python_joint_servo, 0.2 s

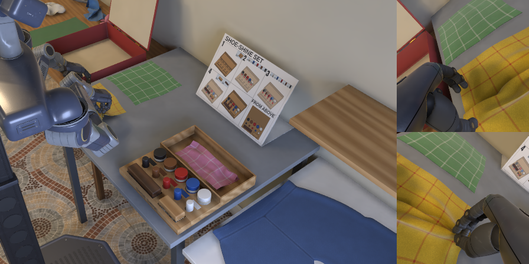R joints -47 44 -42 59 -9 -84 81, 372 256 39, 1 6 -100, 100 6 2, 0, tips 16 40 123, 24 50 125, 7 51 125, -10 43 56, -22 42 51. L joints 89 11 -35 99 36 -83 -45, 365 451 38, 2 -6 -100, -100 -6 -2, 52, tips 15 -13 124, 24 -80 126, 6 -81 125, -10 -41 66, -21 -39 60. Torso joints 663. Base. Camera -196 -1164 1290, 45 59 -67, 82 -58 4
right.servo_j([-0.819, 0.766, -0.740, 1.025, -0.155, -1.458, 1.413])
right.gripper.move(0.000)
right.move_thumb(0.016, 0.040, 0.123)
right.move_index(0.024, 0.050, 0.125)
right.move_middle(0.007, 0.051, 0.125)
right.move_ring(-0.010, 0.043, 0.056)
right.move_little(-0.022, 0.042, 0.051)
left.servo_j([1.545, 0.186, -0.615, 1.719, 0.631, -1.443, -0.778])
left.gripper.move(0.052)
left.move_thumb(0.015, -0.013, 0.124)
left.move_index(0.024, -0.080, 0.126)
left.move_middle(0.006, -0.081, 0.125)
left.move_ring(-0.010, -0.041, 0.066)
left.move_little(-0.021, -0.039, 0.060)
torso.move(0.663)
base.move(0.000, 0.000, 0.000)

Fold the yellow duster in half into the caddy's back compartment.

right.move_thumb(0.017, 0.055, 0.118)
right.move_index(0.021, 0.042, 0.122)
right.move_middle(0.006, 0.044, 0.120)
right.move_little(-0.021, 0.041, 0.052)
left.servo_j([1.549, 0.169, -0.615, 1.730, 0.624, -1.436, -0.788])
left.move_thumb(0.015, -0.012, 0.125)
left.move_index(0.024, -0.080, 0.125)
